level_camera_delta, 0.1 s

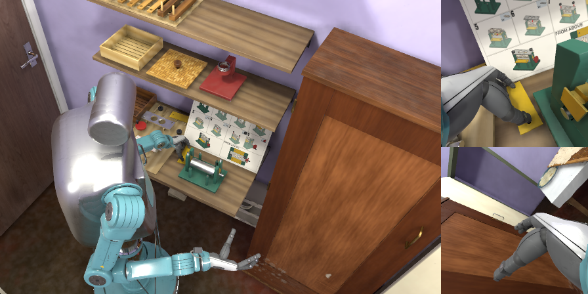R 180 1222 576, 67 -14 73, 73 31 -61, 96, tips 15 -12 123, 21 106 124, 4 106 125. L -58 1517 1200, 39 91 -13, -32 0 -95, 48, tips 16 -4 125, 16 -89 126, 6 -44 73. Base. Camera 1534, 6 77 63, 100 -8 0

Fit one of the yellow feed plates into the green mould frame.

R500500500 L500495500501502500499t500498500i500502499m500500499 B500500500
